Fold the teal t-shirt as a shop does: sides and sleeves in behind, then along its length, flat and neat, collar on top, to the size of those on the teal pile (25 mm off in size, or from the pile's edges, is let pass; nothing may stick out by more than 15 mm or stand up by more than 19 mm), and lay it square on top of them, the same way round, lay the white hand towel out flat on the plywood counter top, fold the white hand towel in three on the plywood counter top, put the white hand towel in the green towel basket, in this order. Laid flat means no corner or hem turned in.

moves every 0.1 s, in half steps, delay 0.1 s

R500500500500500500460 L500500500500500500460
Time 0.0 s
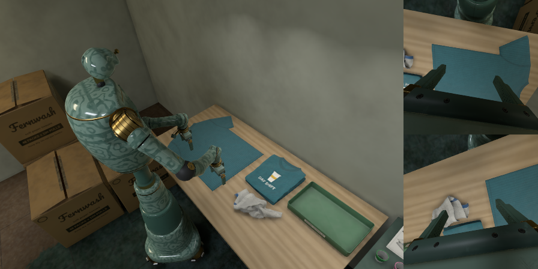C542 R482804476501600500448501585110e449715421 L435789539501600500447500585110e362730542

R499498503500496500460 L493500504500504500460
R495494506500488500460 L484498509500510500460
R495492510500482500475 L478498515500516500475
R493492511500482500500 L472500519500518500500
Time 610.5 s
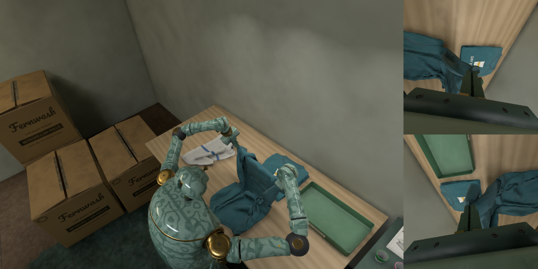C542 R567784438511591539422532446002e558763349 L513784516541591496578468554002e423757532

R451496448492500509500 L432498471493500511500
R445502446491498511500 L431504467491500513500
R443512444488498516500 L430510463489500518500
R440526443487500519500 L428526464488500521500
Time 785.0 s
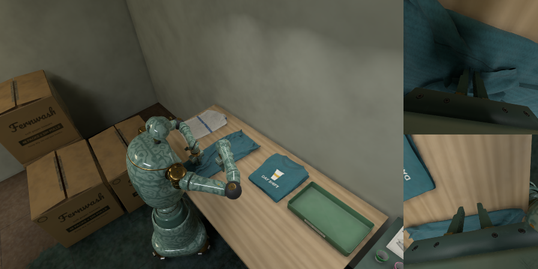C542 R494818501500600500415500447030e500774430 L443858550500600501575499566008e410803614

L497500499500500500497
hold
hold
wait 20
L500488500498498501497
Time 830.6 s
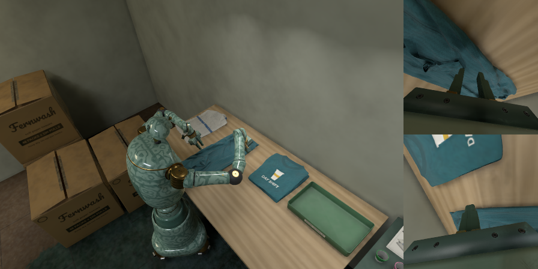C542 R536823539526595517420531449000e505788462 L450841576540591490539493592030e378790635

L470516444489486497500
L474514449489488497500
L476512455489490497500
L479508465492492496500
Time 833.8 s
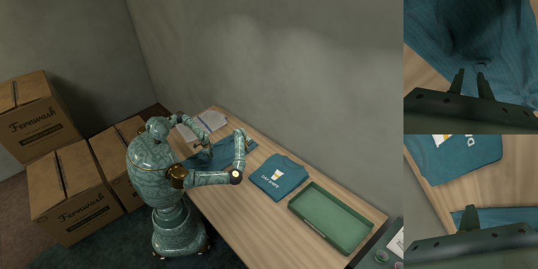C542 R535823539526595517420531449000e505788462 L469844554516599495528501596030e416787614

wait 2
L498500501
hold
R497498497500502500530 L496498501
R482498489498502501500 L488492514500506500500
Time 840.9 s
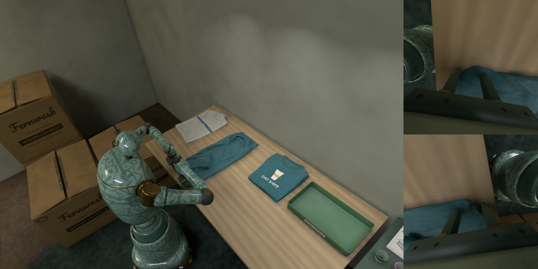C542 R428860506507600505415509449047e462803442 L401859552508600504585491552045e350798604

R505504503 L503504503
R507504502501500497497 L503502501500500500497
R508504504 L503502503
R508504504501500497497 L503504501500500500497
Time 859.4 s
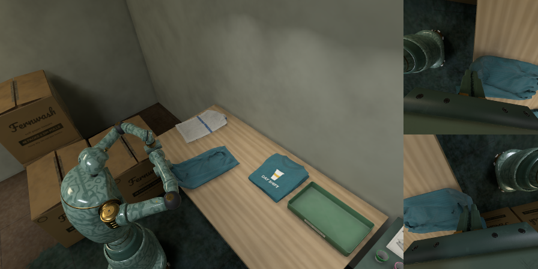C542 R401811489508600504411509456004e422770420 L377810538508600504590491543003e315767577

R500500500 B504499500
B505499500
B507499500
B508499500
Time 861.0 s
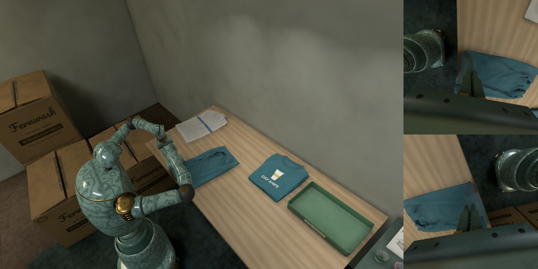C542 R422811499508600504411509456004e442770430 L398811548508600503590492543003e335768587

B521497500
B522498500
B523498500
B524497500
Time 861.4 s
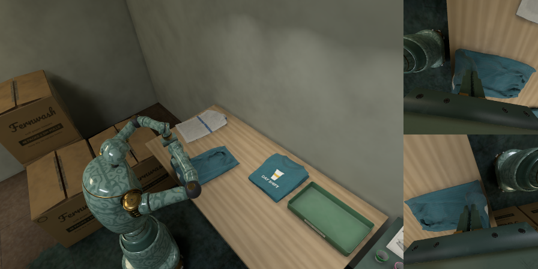C542 R430811503508600504411509456004e451770435 L406810553508600503590492543003e343768591

B524497500
B524497500
B524497500
B525497501
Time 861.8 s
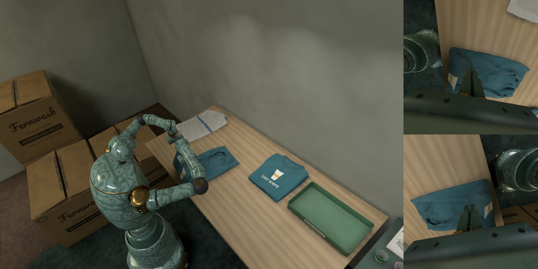C542 R440811508508600504411509456004e460770440 L416810557508600503590492543003e353767596

B525497500
B525497500
B524497500
B524497500
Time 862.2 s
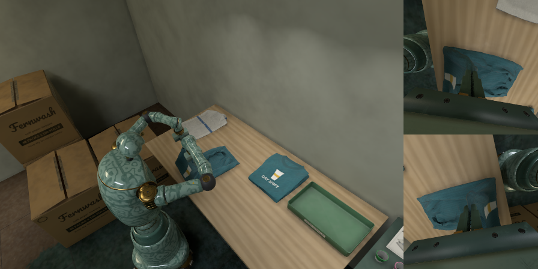C542 R450811513508600504411509456004e470770445 L426810562508600503590492543003e363767601

B524497500
B524497500
B523497500
B523497500
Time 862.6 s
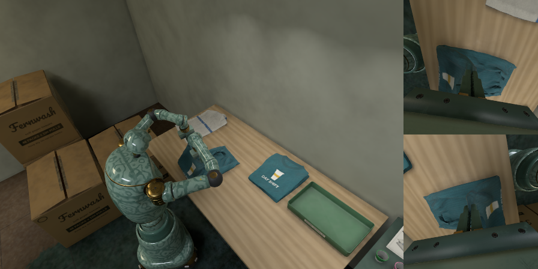C542 R460811518508600504411509456004e480770449 L435811567508600503590492543003e372768606

B522498500
B522498500
B521497500
B520497500
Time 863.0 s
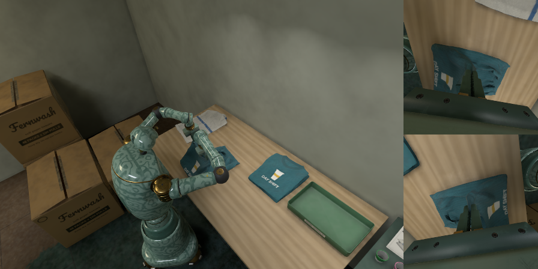C542 R468811523508600504411509456004e489770454 L444810572508600503590492543003e381767610

B519498500
B518498500
B517498500
B516498500
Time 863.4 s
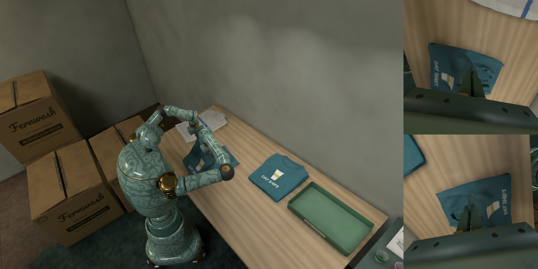C542 R475811526508600504411509456004e496770458 L451811575508600503590492543003e388768614

B516498500
B515498500
B513499500
B511499500
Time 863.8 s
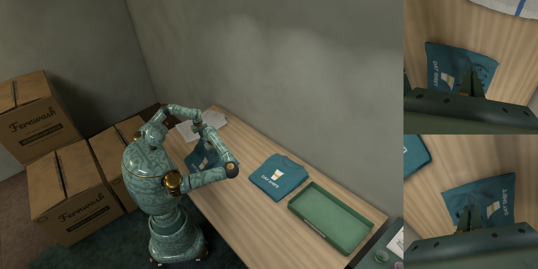C542 R481811529508600504411509456004e502770461 L457811578507600503590492543003e394768617

B510499500
B509499500
B508499500
B506499500
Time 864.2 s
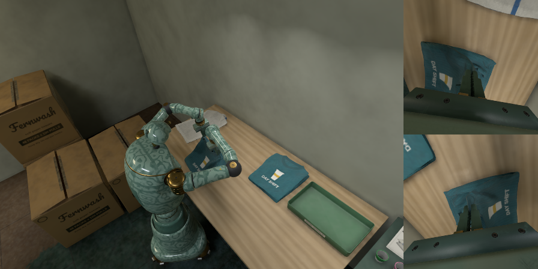C542 R485811531508600504411509456004e505770463 L461811580508600503590492543003e398768619

B505499500
B504499500
hold
hold
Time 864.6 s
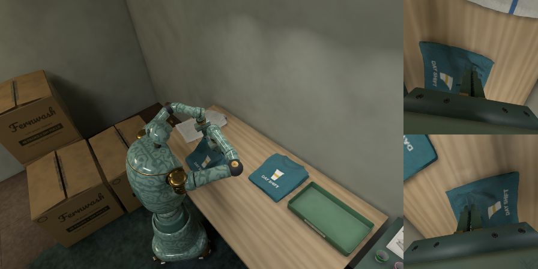C542 R487811532508600504411509456004e507770463 L463811581508600503590492543003e399768619

hold
hold
hold
hold
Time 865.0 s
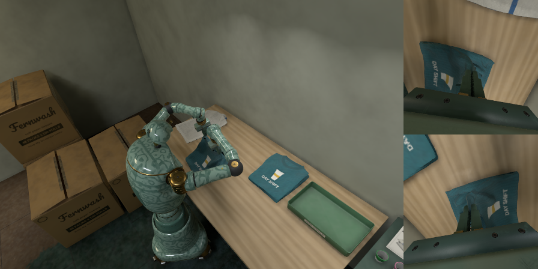C542 R487811532508600504411509456004e507770463 L462810581508600503590492543003e399768619

hold
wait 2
R512512505499500503500 L510512505499500503500
R524528511497500505500 L522528510499500504500
R534538517497500505500 L532540515497500505500
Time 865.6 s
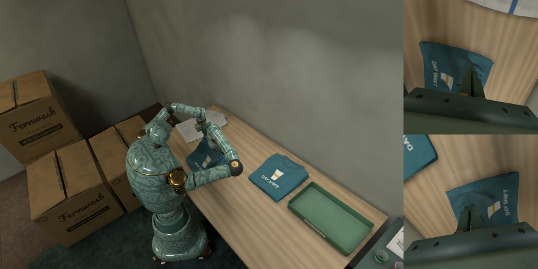C542 R488813532506600503410507456004e507773464 L464812582506600503590493544003e401770619

R537544518497500505500 L536544516497498505500
R537550518498500507500 L536550516498498507500
R539558517496500508500 L536556516496500508500
R541566519497500509500 L536566516496500508500
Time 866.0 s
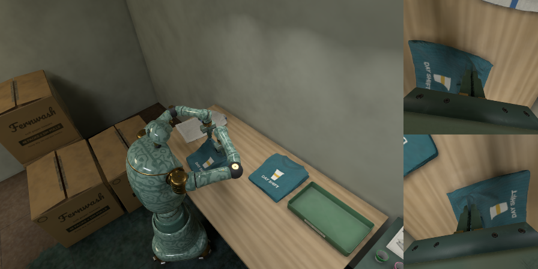C542 R497824536501600501410501456004e506782466 L472823585500600500590499544003e407777615

R539570519495500510500 L534572517497500509500
R534572517495500510500e484554524 L530572516495500510500
R528570515497500509500e482552524 L525570513495500510500
R520562511496500508500 L519560509496500508500
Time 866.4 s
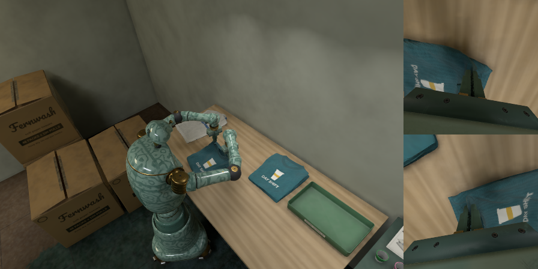C542 R505839540492600496411491456004e503793472 L479839589492600496589509544003e414787608

R514550506496500508500 L513550507498500507500
R510540505497500505500 L508542504497500505500
R508534504499500504500 L505536503497500505500
R505528503499500504500 L503526501499500504500
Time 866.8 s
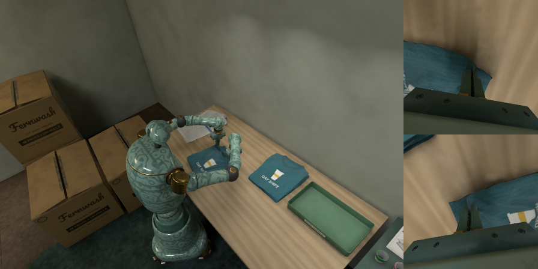C542 R508850542487599493411485456004e500799475 L482850590487599493589515544003e418792603

R501520502499500503500 L502520499499500503500
R500510500
L498502501500500500500
hold
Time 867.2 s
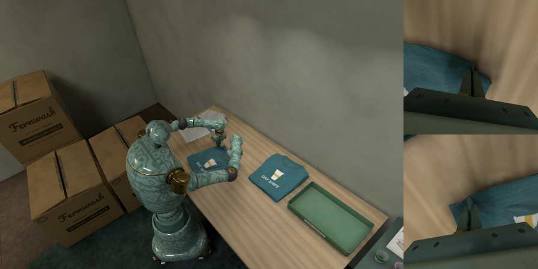C542 R509854542485599493412483456004e499800476 L483854590485599492588517544003e419794602

hold
hold
R500500500500500500516 L500498500500500500516
R503500501 L503498501502500499500
L504500501501500497500
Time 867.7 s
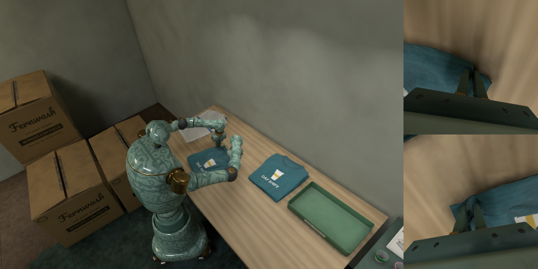C542 R509854543485599493412483457020e499800477 L483854591485599493588517544019e419793601

R503498501501500497500 L504500501501500497500
L503498501501500497500
R504500501501500496500 L504498501501500497500
R510500505502500493500 L510500505503500495500
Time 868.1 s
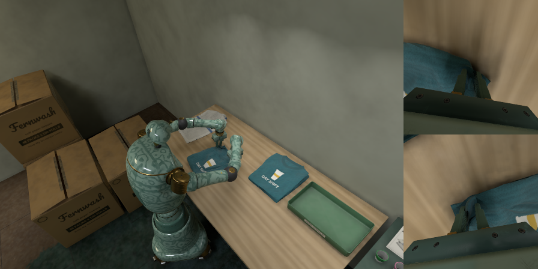C542 R510854543487599493411485456020e499800477 L484854591487599494589515544019e419794601

R516500510504498492500 L517500507504502492500
R521500512506500492500 L521500508505502490500
R521500512505500490500 L523500507505500490500
R519500513503500491500 L523500507503500491500
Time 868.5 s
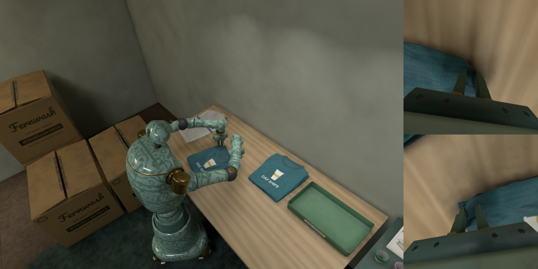C542 R514855545493600497411493456020e498800478 L489854593493600497590507544019e420794600

R519498513504500492500 L521498508505500490500
R521498512505500490500 L522498510505500490500
R521500512505500490500 L521498508503500491500
R520500511505500490500 L521500508503500491500
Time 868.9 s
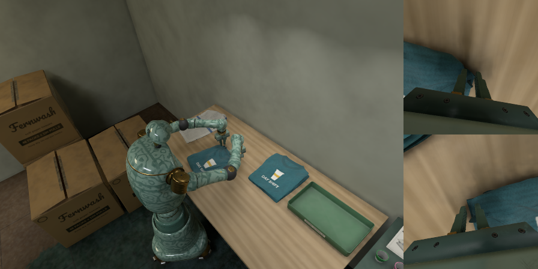C542 R519855548500600500410500455020e498800479 L494854595500600500590500544019e421794599

R518496511505500490500 L521496508506500492500
R511476507 L512478505
R503456503 L504458501501500497500
R501448502 L501448502
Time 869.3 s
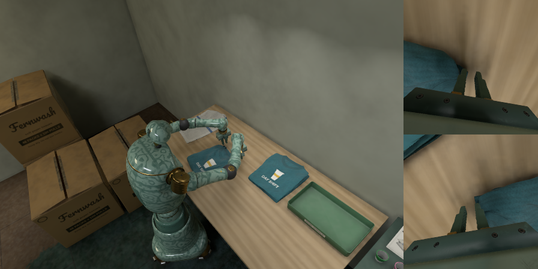C542 R522850550504600502411505456020e498798480 L497850596504600502590495544019e422792598

R502452499 L501450502
R502470499 L502470499
L499490498
hold
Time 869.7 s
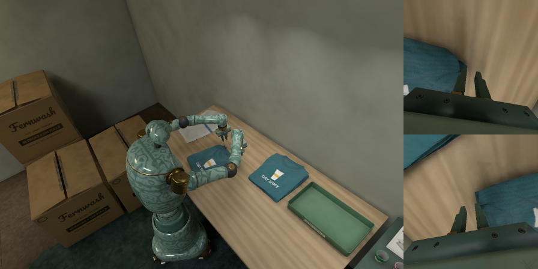C542 R522843550504600502411505456020e499794480 L497843596504600502590495544019e422788599

hold
R491490484 L482490502500498500500
R482480468500498500500 L463482501
R475474460499498503500 L451474503498498501500
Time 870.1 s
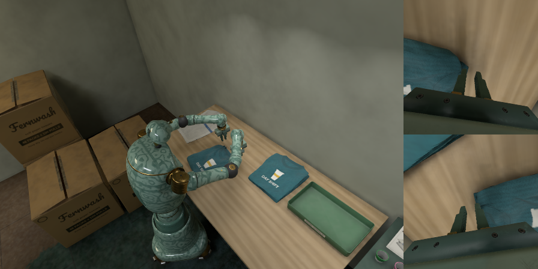C542 R520842547504600502411505455020e501794476 L493841597504600503589495545019e419788604

R471470454499498503500 L442470503499496503500
R469466449499496503500 L434468504499496503500
R465464442499496503500 L430466503499496503500
R462462438499496503500 L424462505499496503500
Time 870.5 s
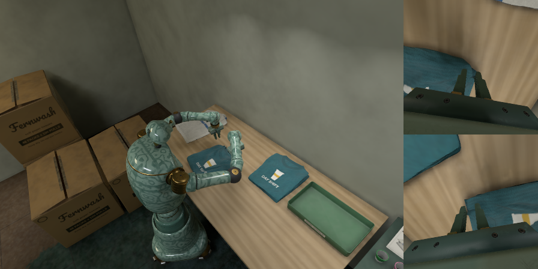C542 R514835536503600502412504453020e505791464 L480834598504600502588496547019e407785614

R462460437499496503500 L422460505497496503500
R461460435497496503500 L420460506497496503500
R461458435497496503500 L420460506497496505500
R462460437497496503500 L422462505497496505500
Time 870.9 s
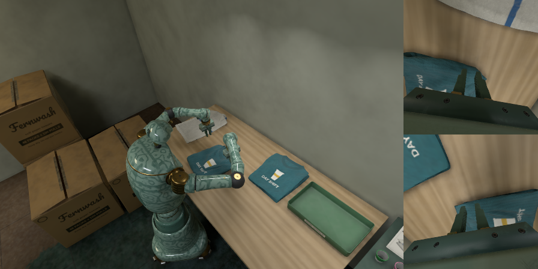C542 R505826522502600501413502450020e507784451 L462826599502600501587497550019e393779623

R465462440499496503500e501476449 L426464504499496503500
R468466445499496503500 L432466504499496503500
R470468451 L439470504
R474472458497498503500 L447474504499496503500
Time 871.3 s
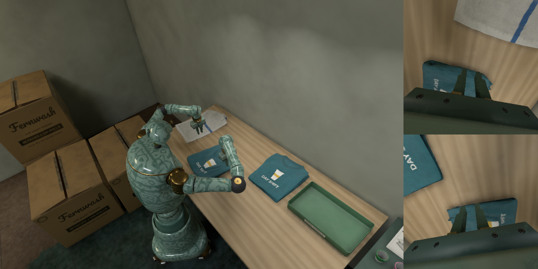C542 R498819510501600501415502448020e507779440 L448818600502600501585498552019e381774627

R479478467 L457478503
R488488481499498503500 L475488501
R495496491 L491496499499500503500
R499500498
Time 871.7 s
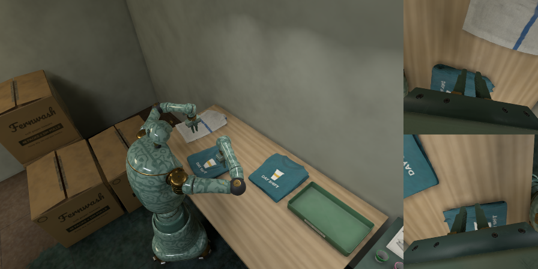C542 R495816505500600500415500447020e507776436 L442816600501600500585499553019e375771628

hold
R499500504500500500508 L504500499500500500508
R507508521 L523508493
R515518541500502500500 L545518484500502500500
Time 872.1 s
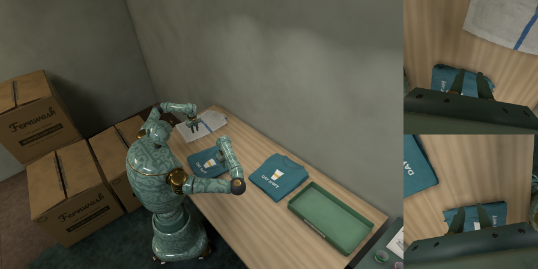C542 R496816508500600500415500447028e507777438 L444816600500600500585500553027e378772627

R519526555500504500500 L561524479
R519528561 L568528477500504500500
R521532567502502499500 L571532474
R522536571502504499500 L575534473502504499500
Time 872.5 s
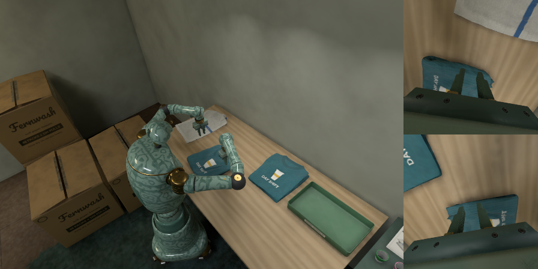C542 R501823521499600499414499449028e508781450 L459823595499600500586501551027e393775623

R522540571502504499500e491538566 L578538474501504497500
R523542566501504497500e487540560 L574542475501504497500
R519546561501504497500 L566544475499504498500
R517546555501504497500 L558546478499504498500
